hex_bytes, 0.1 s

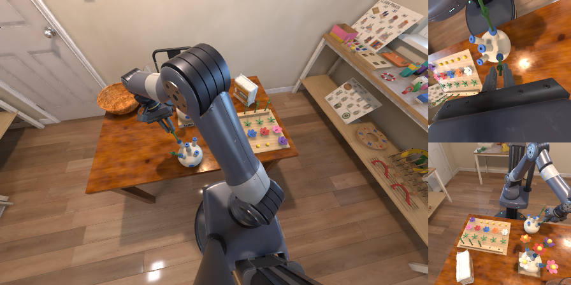R -195 521 373, 29 94 -19, -95 25 -21, 16. Base. Head -8 60. Camera 745, 0 86 50, 100 0 0

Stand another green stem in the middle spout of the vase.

7EB7C777A7EF7F87FFDB0800800800800800
